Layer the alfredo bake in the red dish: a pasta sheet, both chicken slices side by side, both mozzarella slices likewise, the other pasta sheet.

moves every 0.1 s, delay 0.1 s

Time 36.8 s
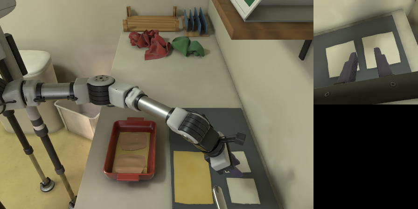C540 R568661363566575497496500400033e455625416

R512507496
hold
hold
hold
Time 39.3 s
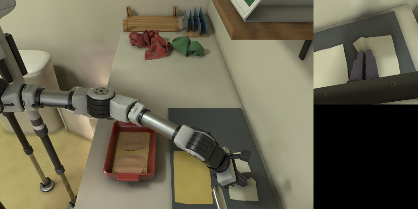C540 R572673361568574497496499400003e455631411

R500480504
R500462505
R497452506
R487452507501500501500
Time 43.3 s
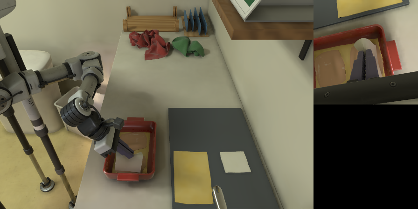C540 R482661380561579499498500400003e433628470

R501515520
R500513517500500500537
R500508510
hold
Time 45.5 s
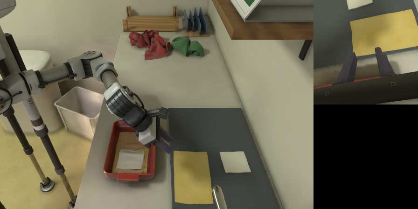C540 R520654383563578500500500400034e440625461

R557504494
R558504494500499498500
R558503494500499497500
R557504494
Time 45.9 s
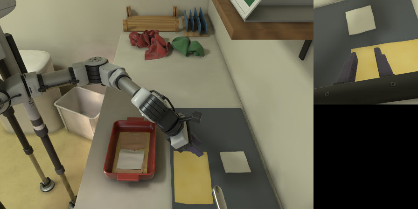C540 R543656381565576501501500400034e447625448

R557505493500500498497
R554510493500500498500
R549514494
R538516496
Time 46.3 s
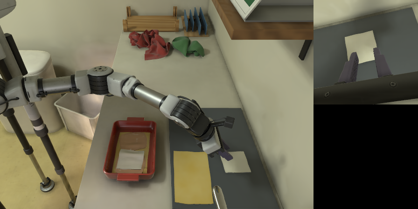C540 R565660378565576501501500400031e453625430

R526513497
R513508499
hold
R500501501500499499500
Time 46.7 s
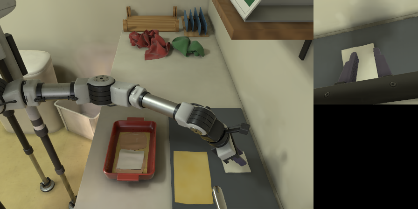C540 R572663377566575501501500400031e455626422

hold
hold
R500509500
R500517500500499500500
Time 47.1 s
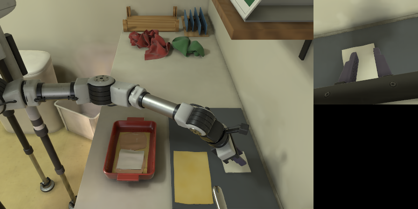C540 R572664378566575501502500400031e455626422

R500521500
R500520499
R500516500
R500513500500500500494
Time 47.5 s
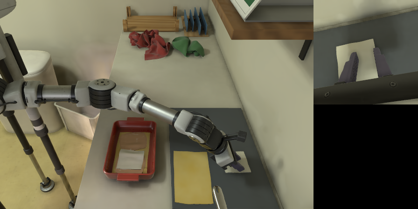C540 R572672377566575502503500400031e455630421

R500507500
R499505500500499500490
R500506500500499500491
R500506500500500501490
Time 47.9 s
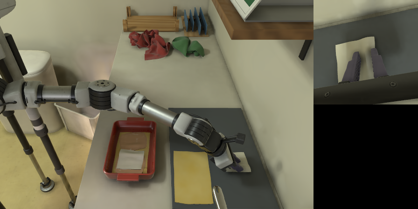C540 R572673378567574502504500400018e454631422

hold
R500505500500500501494
R500505500500500501494
hold
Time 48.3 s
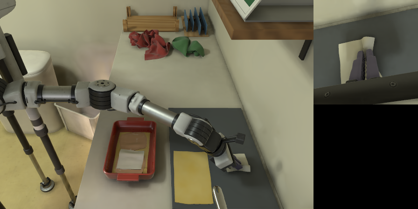C540 R572673378567574502503500400005e454631422

R500504500
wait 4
R500493502
R500481504
R500464506500500500495
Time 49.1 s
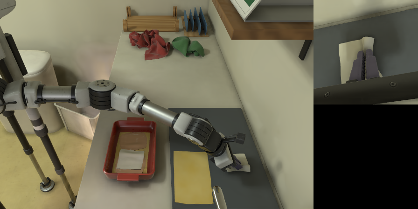C540 R572671378567575502503500400004e455629422

R498454508
R490453512
R479460516501500501500
R466475520501501501500
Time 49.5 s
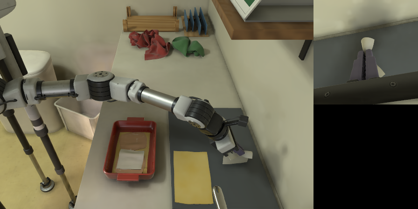C540 R569654382567574502503500400003e453621430

R457488521500501502500
R452498523
R451501522500501502500
R450503522500501502500
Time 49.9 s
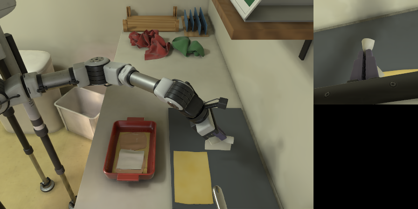C540 R552648391566575502502500400003e445621452

R450502522500501502500
R451502522500501502500
R451502522500501502500
R451502522500501503500
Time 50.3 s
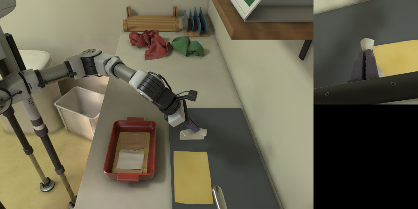C540 R531649400565576501501500400003e434623469

R450501522
R450501522500501502500
R451502522500501502500
R451502522
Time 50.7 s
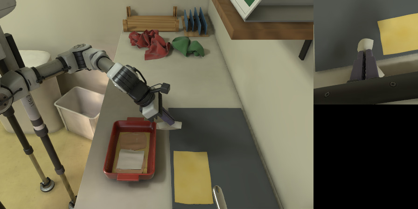C540 R511649409563578500499500400003e420625482

R451502522500501502500
R453501521
R457501519500501502500
R466501515
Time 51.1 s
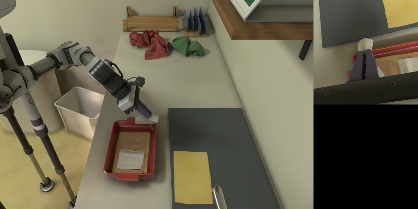C540 R491649418562578499498500400003e404627491

R476501511
R487501505500500501500
hold
hold
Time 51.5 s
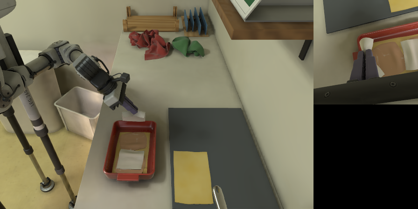C540 R482650421561579499498500400003e398628494

hold
hold
hold
hold
